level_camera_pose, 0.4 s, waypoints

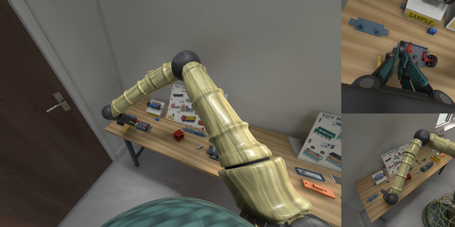R -289 602 614, 23 83 50, 91 0 -41, 11. Base. Head -16 40. Camera 676, 0 64 77, 100 0 0
R428650403523583550591500459011 B500500500 E500500

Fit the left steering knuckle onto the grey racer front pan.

R428651404523583550591500459000
